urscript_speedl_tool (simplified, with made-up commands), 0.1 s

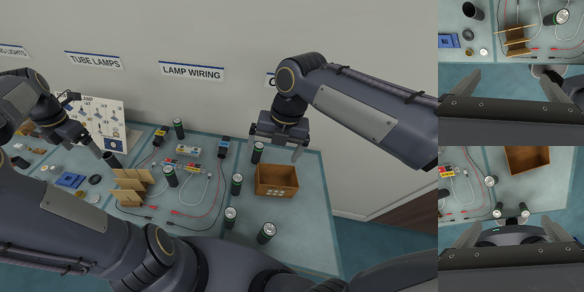R 147 382 298, 0 100 -3, 96 0 -29, 110. L -432 431 345, 0 100 0, 96 0 -29, 110. Base. Camera 800, 0 76 64, 100 0 0

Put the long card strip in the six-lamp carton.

right: speedl(in_tool([-0.022, -0.201, 0.105, 0.04, -0.37, 0.50]), a=5)
right: rq_move(16)
left: speedl(in_tool([0.023, 0.002, 0.104, -0.01, -0.01, 0.62]), a=5)
left: rq_move(16)
set_base([0.000, 0.000, 0.00])
